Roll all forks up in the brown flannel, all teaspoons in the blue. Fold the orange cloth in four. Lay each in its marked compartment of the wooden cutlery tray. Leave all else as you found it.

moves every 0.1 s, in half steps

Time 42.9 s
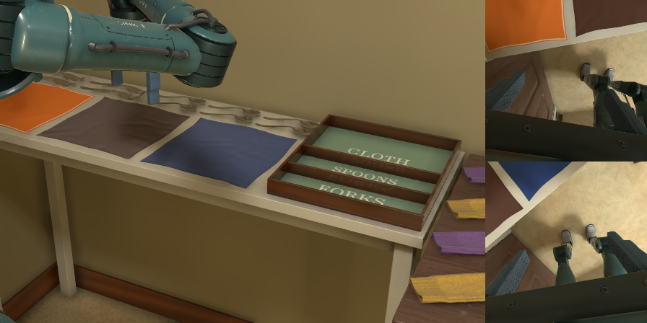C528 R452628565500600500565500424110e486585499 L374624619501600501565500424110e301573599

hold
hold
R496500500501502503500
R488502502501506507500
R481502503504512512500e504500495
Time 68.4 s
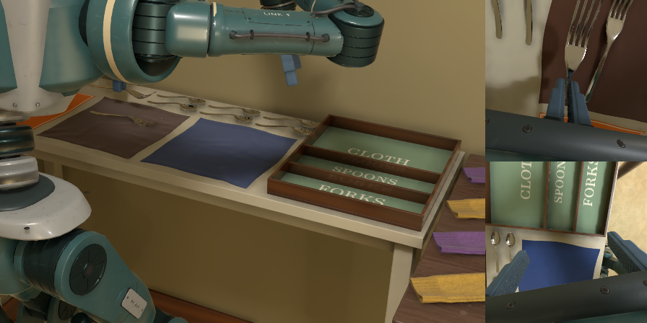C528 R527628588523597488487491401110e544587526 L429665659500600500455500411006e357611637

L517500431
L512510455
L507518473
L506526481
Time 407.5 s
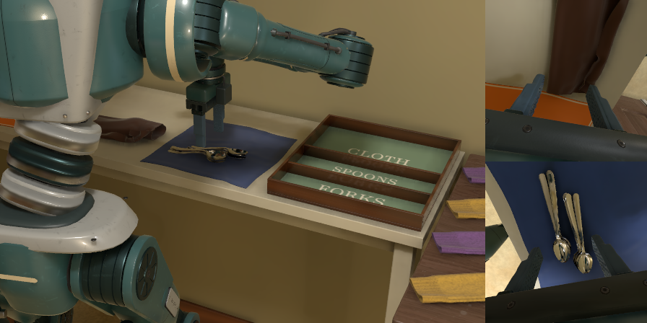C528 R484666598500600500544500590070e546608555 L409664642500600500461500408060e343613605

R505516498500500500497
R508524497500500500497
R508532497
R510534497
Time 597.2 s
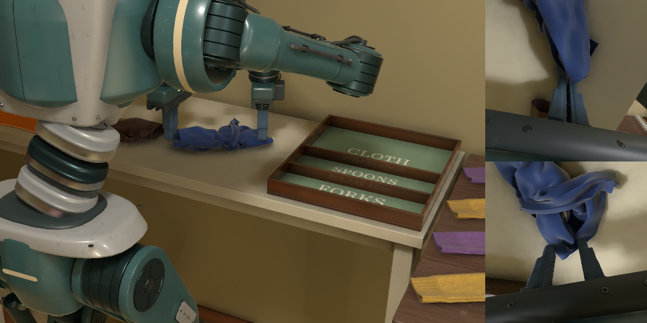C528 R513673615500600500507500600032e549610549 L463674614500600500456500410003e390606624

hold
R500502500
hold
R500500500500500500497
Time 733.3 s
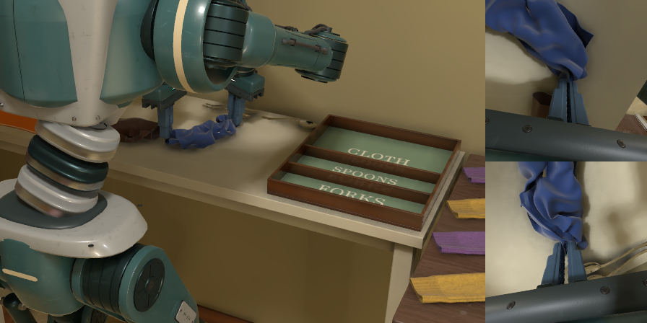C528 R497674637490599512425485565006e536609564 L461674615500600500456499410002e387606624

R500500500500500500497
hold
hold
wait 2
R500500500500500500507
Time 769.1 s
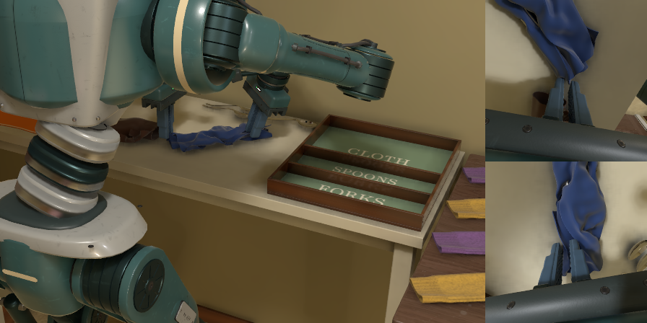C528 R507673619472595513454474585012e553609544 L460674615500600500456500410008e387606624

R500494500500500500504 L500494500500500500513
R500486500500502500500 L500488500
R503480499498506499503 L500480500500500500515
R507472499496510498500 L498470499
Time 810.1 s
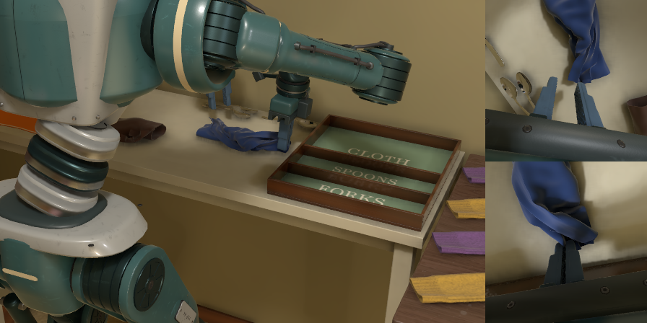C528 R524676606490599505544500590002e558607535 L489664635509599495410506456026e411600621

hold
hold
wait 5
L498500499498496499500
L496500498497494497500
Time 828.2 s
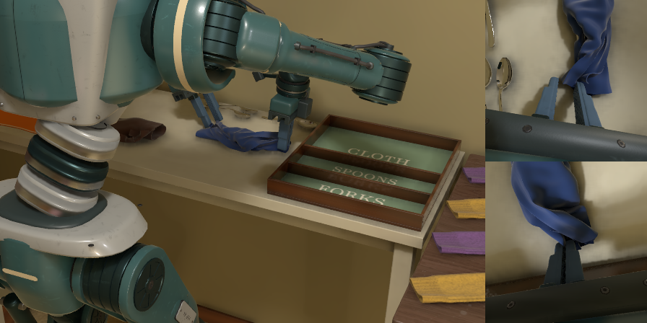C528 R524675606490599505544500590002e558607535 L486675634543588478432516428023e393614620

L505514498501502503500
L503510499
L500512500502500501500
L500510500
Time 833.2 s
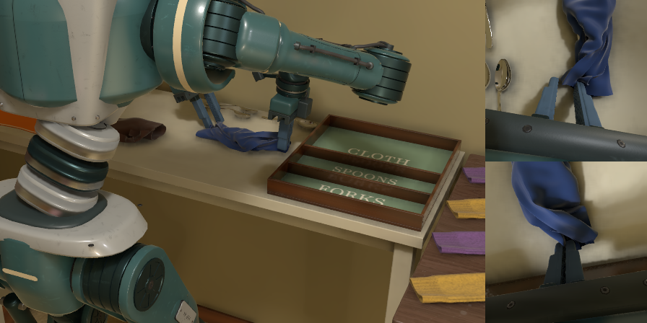C528 R524675606490599505544500590002e558607535 L487675634542588479431515429023e394614620

hold
hold
hold
hold
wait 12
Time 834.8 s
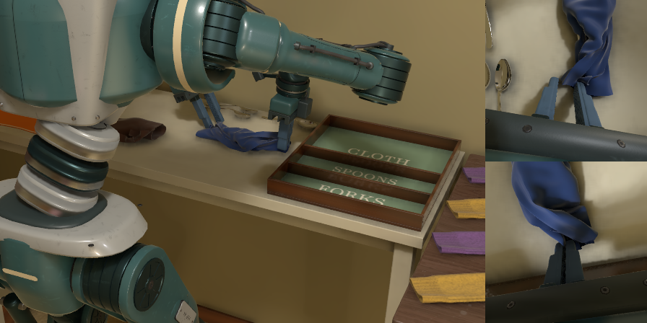C528 R524675606490599505544500590002e558607535 L487675634542588479431515429023e394614620

hold
hold
hold
hold
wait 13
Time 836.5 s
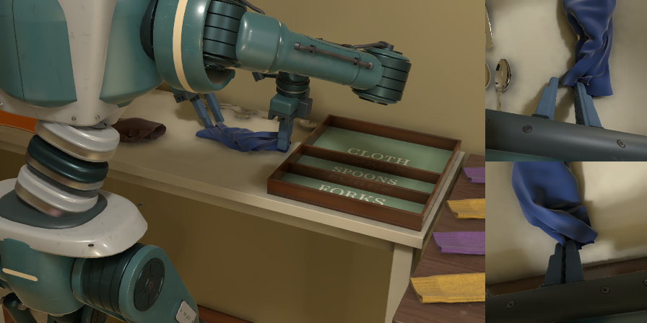C528 R524675606490599505544500590002e558607535 L487675634542588479431515429023e394614620

hold
hold
L501510498500500500494
L503508499
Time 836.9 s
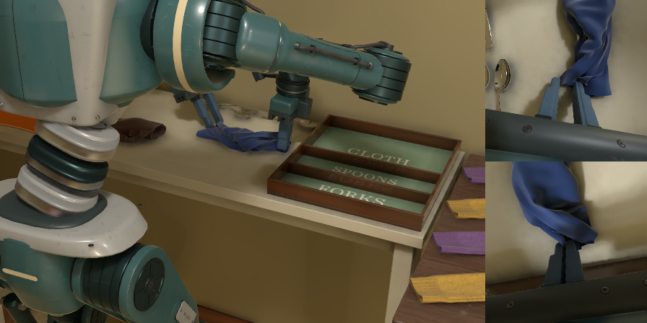C528 R524675606490599505544500590002e558607535 L487676634542588478431515429017e394615620

L503506499500500500493
L503504499
L503502499503500499496
L504504502
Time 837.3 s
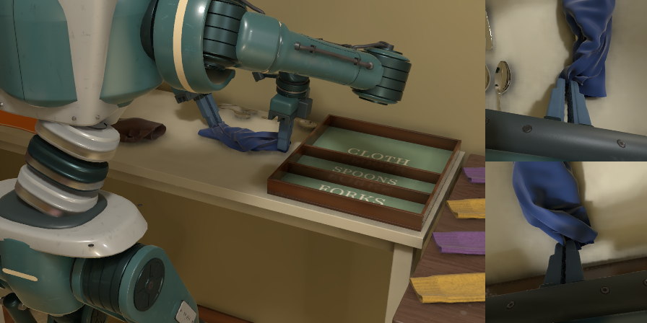C528 R524675606490599505544500590002e558607535 L488676634542588479431516429006e395615620

L501504503500500500497
L502502501
L502502501
hold
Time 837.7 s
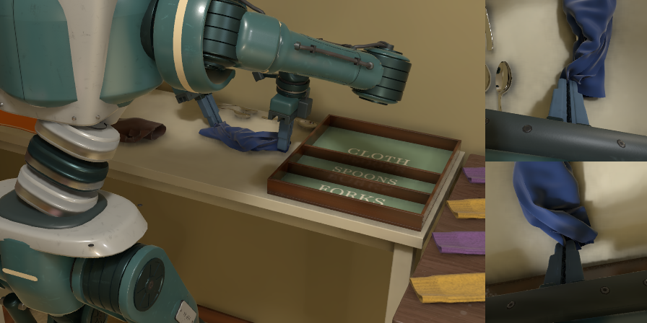C528 R524675606490599505544500590002e558607535 L488676634542588479431515429002e395615620

L500502500500500500497
hold
R500500500
R498494499501500503500 L499502502500500500504
R496488498502500505500
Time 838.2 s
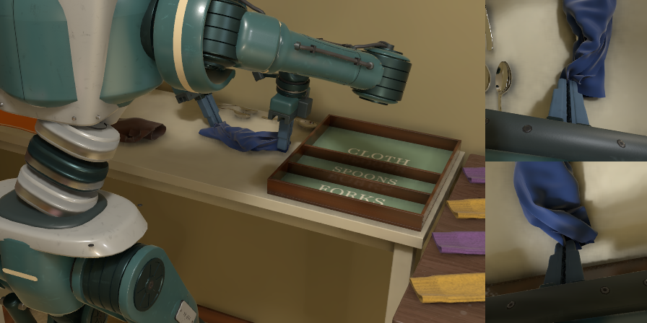C528 R523675606490599505544500590002e558607535 L488676634542588478431515429002e395615620

R493480497503502508500
R487474495503502510500
R486472492504502510500 L500502500
R484474491505504513500
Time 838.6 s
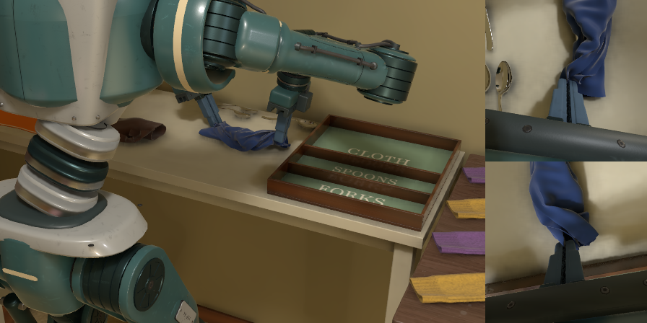C528 R521669605483598508546500589002e560606532 L488676634542588478431515429002e395615620

R484486491505504513500
R482496491504504512500
R477502488504508512500
R475508483501512513500
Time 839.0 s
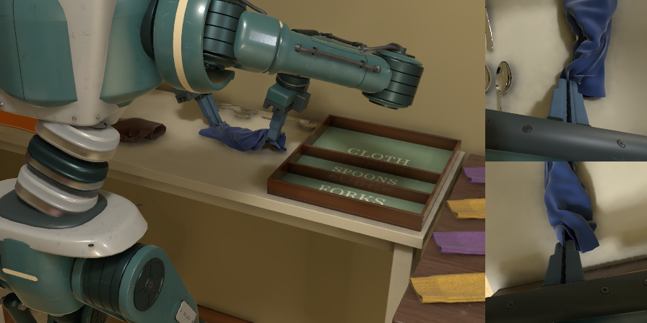C528 R518668603475596512549502587002e561606527 L488676634542588478431515429002e395615620

R473510482501512513500
R475510483502512512500
R481508488503510510500
R487506490501506507500
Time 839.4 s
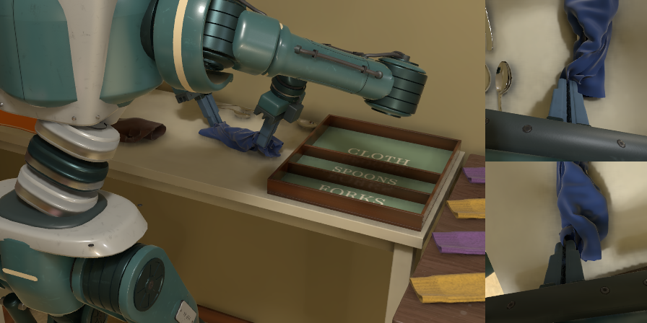C528 R512670599468593516556505582002e562608523 L488676634542588478431515429002e395615620

R493504495
R498502499499502502500
hold
hold
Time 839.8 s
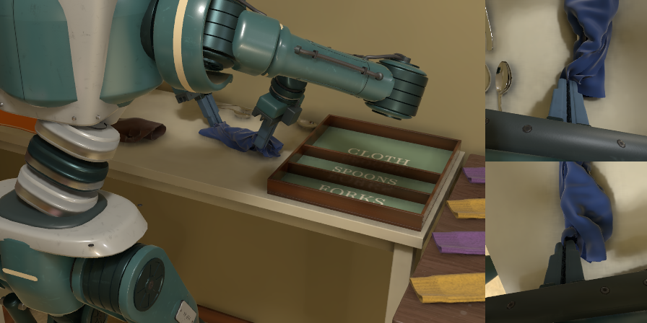C528 R511670598466592517558507581002e562608522 L488676634542588478431515429002e395615620

hold
hold
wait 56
R494504498498502499500
R488506497497506501500
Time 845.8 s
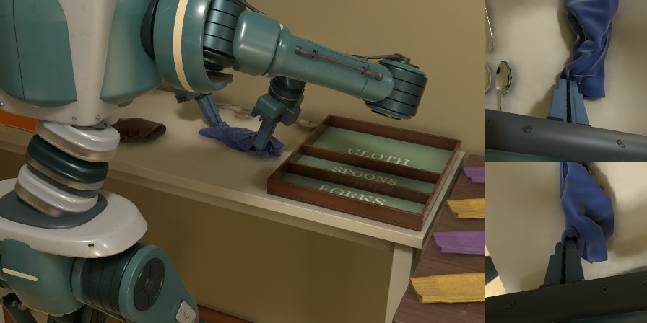C528 R510671598466593516559507580002e562608522 L488676634542588478431515429002e395615620

R482508497497510503500
R476510496497512503500
R472512495495514502500e496506509
R474512494495514502500e496504509 Le498494504
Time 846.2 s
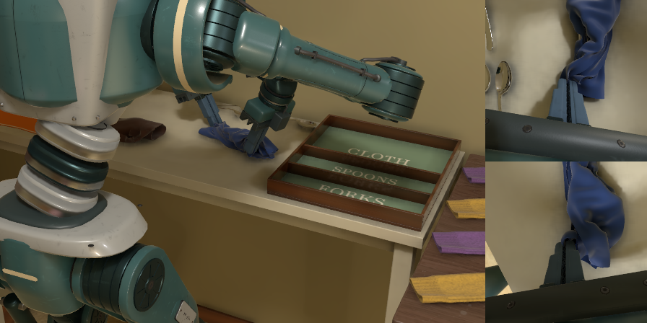C528 R505673597466593517566511574002e561610523 L488676634542588478431515429002e395615620

R480510496497512503500
R486506498497508501500
R492504499
hold
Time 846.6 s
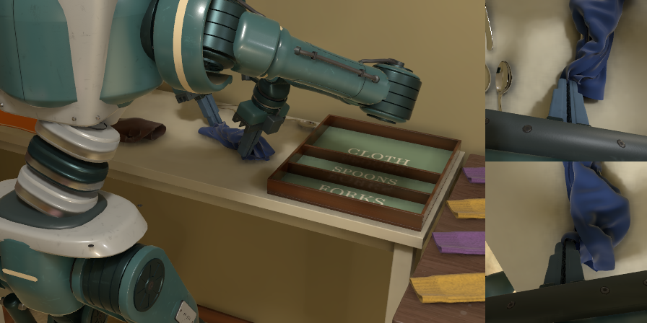C528 R502674597466593517570513570002e560611524 L488676634542588478431515429002e395614620

hold
hold
R501498498500500500510
R501496498
R501494498
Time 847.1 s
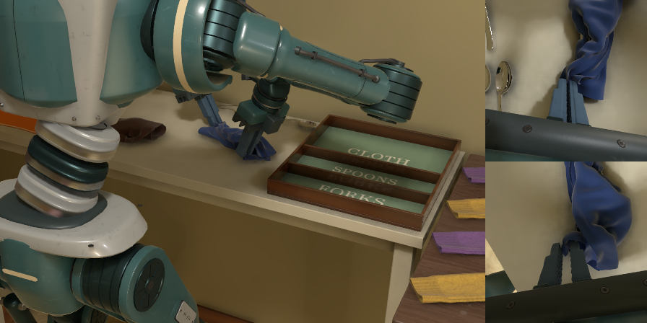C528 R502674596466593517570513571012e560611524 L488676634542588478431515429002e395614620

R503492497
R508484497501498503500
R512476496505494504503
R518468494510490508500
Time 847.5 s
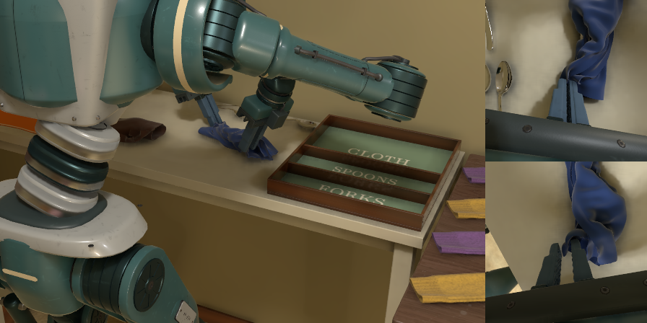C528 R504670595464591518567512573015e561609522 L488676634542588478431515429002e395614620

R525466493513486512500
R528472494513486512500
R527482498513488512506
R529492503511490511500
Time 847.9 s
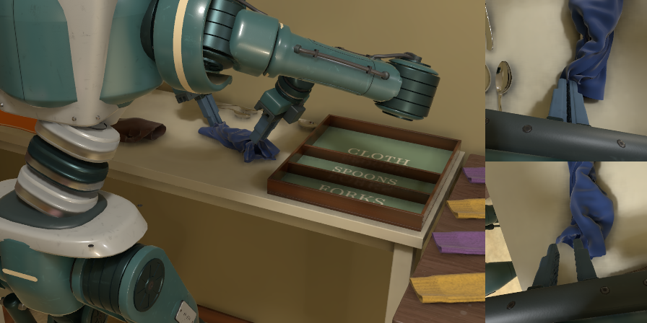C528 R509664594455586523560510580021e564605514 L488676634542588478431515429002e395614620

R530500510510492513504
R533504515510494513500
R531504519509496510505
R524504516506496507500
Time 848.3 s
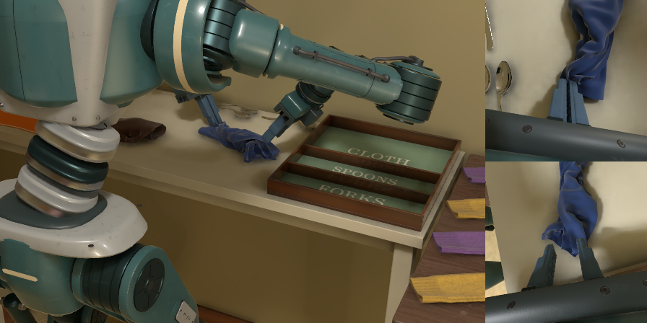C528 R517665598446580527555509583030e564605512 L488676634542588478431515429002e395614620

R516502513504498506500
R510502506
hold
hold
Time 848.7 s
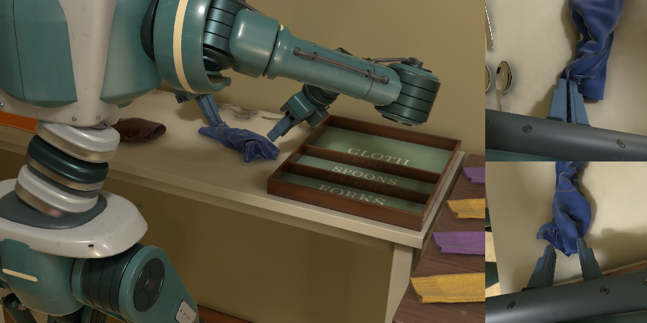C528 R519665599444578527554509584030e564606512 L488676634542588478431515429002e395614620

R497504501500498494503
R496510505498496488507
R495518507496494483500
R496522509495492481500
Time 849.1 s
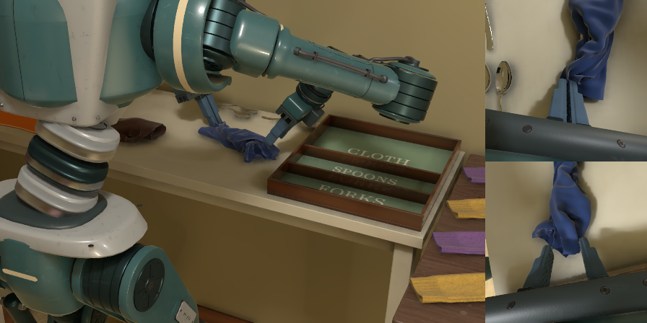C528 R518668600451584524551506586037e563606515 L488676634542588478431515429002e395614620

R495520507494494482500
R493520506495496485500
R494520504495498485500
R497518503496500488503
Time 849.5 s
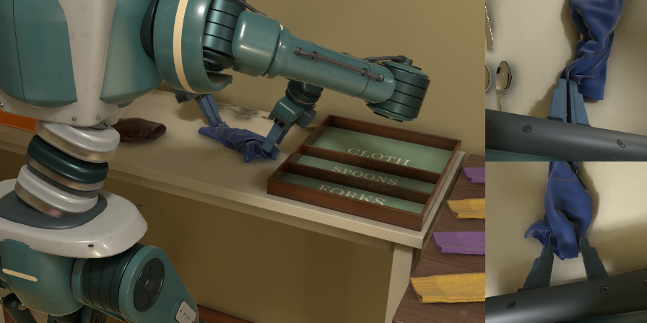C528 R517672601460589520550503587037e562608520 L488676634542588478431515429002e395614620

R497516503497500492500
R495514502495500491500
R497512501
R497508501497500497500
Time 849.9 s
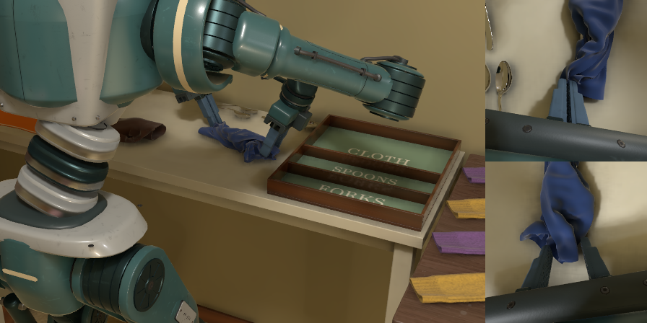C528 R516675602465592517550503587040e561609523 L488676634542588478431515429002e395614620

R500504500499500497500
hold
R500500500
hold
R500502500500500500496
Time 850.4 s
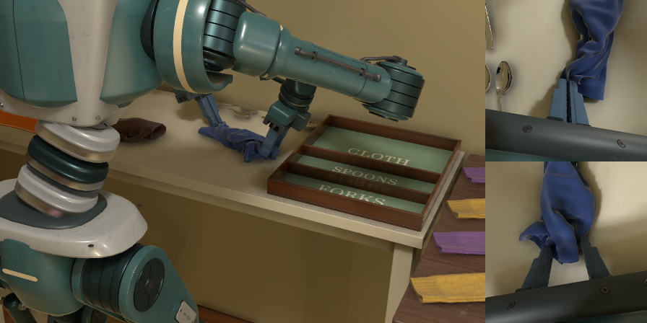C528 R516675602466593517550503587040e561609524 L488676634542588478431515429002e395614620

hold
R500500500500500500496
hold
R500500500500500500496
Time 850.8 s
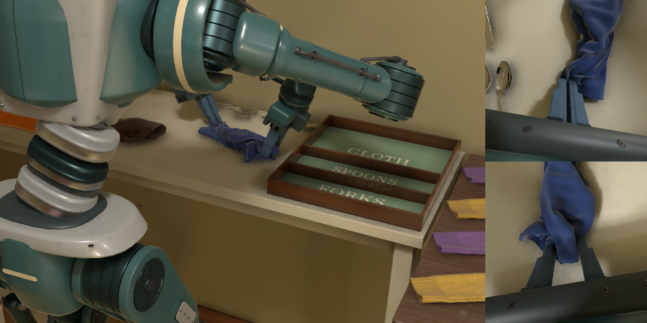C528 R516675602466593517550503587032e561609524 L488676634542588478431515429002e395614620

hold
R500500500500500500496
hold
R500500500500500500496
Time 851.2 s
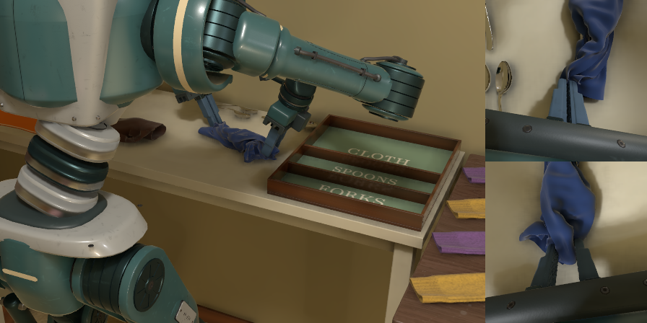C528 R516675602466593517550503587024e561609524 L488676634542588478431515429002e395614620

hold
R502500501500500500496
hold
R499500502500500500496
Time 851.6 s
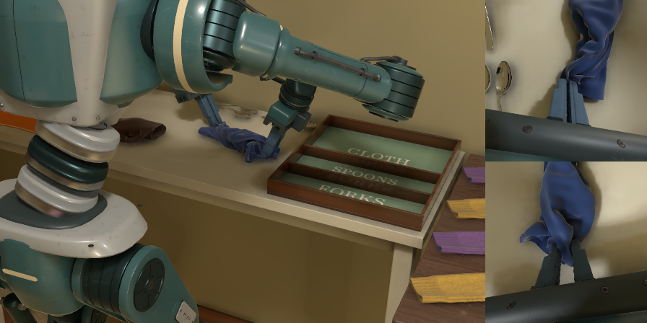C528 R516675602466593517550503587016e561609523 L488676634542588478431515429002e395614620

hold
R500500500500500500497
hold
R500500500500500500497
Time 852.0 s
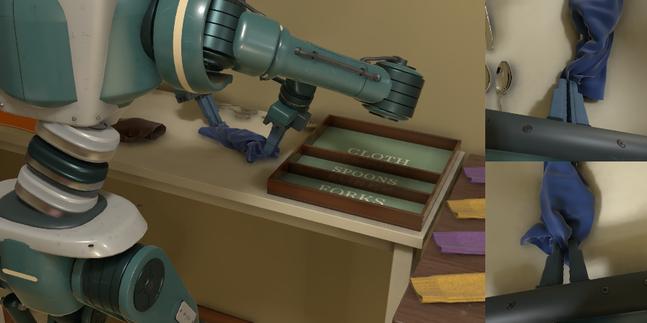C528 R516675602466593517550502587009e561609524 L488676634542588478431515429002e395614620

hold
R500500500500500500497
hold
hold
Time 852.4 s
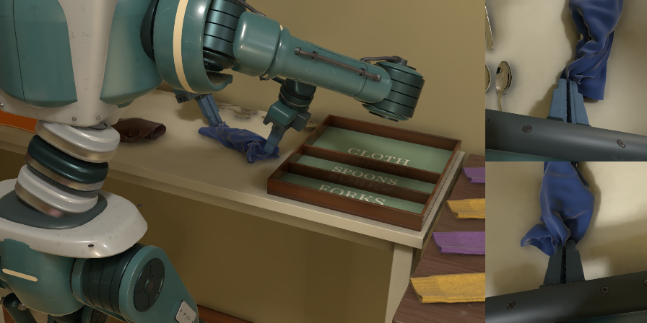C528 R516675602466593517550502587003e561609524 L488676634542588478431515429002e395614620

R500502500500500500506
hold
hold
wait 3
R501492503
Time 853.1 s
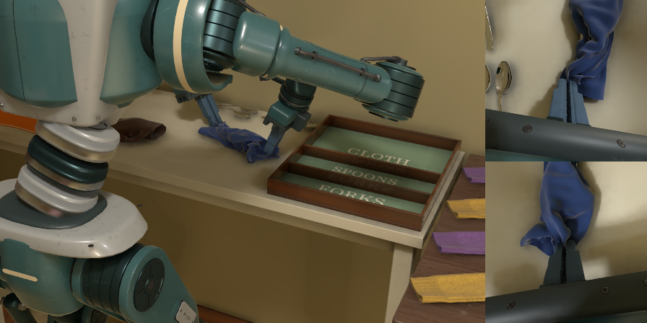C528 R516675602466593517550502587003e561609524 L488676634542588478431515429002e395614620

R500482504502496501500e505486504
R501472509504494502500
R502466512504492502500
R503466514504490502500
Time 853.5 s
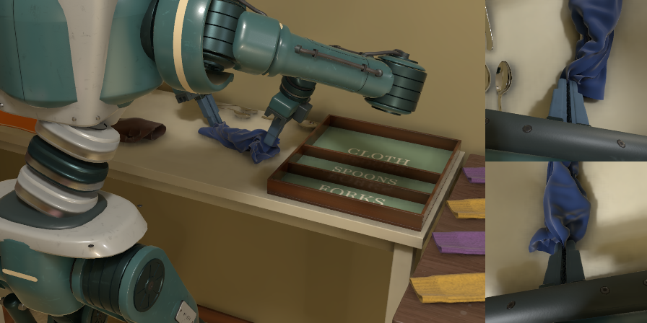C528 R516670603465592517546501589003e562607524 L488676634542588478431515429002e395614620

R504470517506490502500
R502480520506488500500
R501490524506484500500
R502494531509482499500
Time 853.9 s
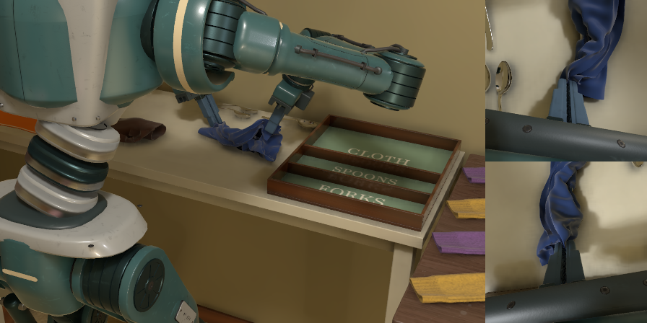C528 R517665608463591518537497593003e561606527 L488676634542588479431515429002e395614620

R503496536512480498500
R502498538512478498500
R500498537510478497500
R501498529507484499500
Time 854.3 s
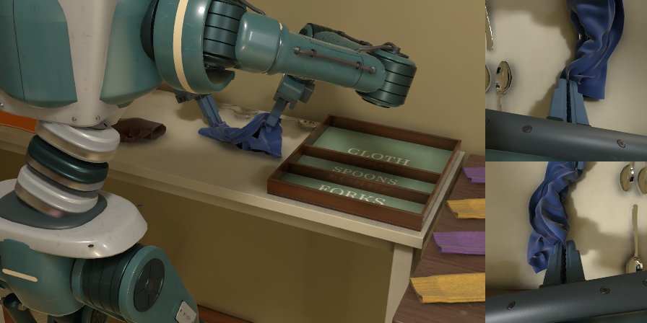C528 R517664616461590519522489597003e559607533 L488676634542588479431515429002e395614620

R501498518507490499500
R501500509
hold
hold
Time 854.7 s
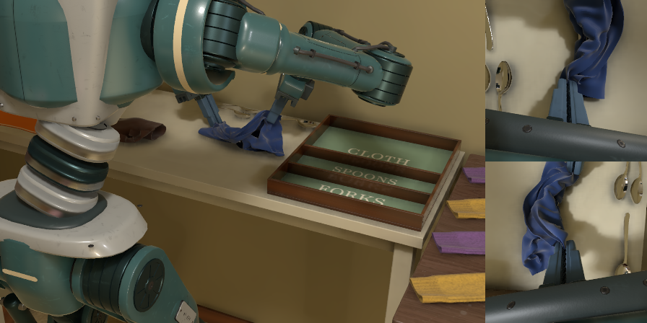C528 R517664618460590520517486597003e558607535 L488676634542588478431515429002e395614620

R500500500
hold
hold
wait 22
R497500507502494501500
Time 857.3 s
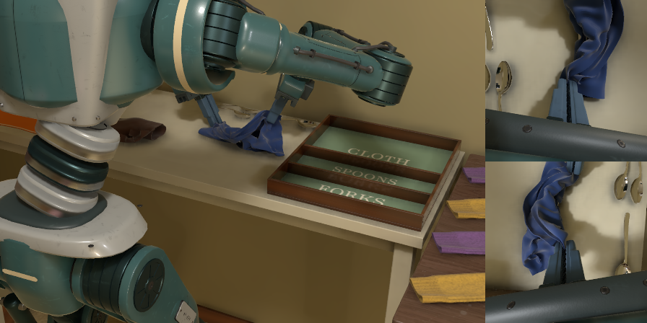C528 R517664618460590520518486597003e558607535 L488676634542588478431515429002e395614620

R492502514504490502500
R486502523507488503500
R483504530509486504500
R483506532512484503500
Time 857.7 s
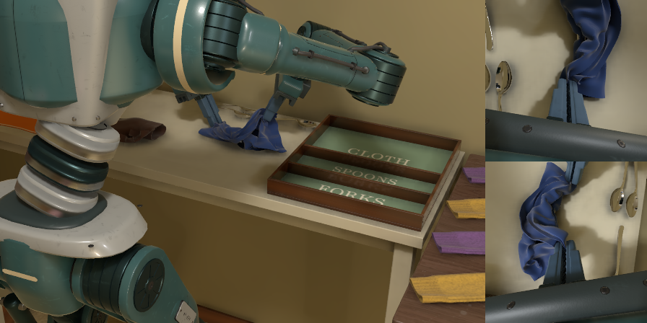C528 R514665623457588520509482598003e556609539 L488676634542588479431515429002e395614620

R481506531513486501500
R482510527511490500500
R485518526511492500500
R485524526512492498500
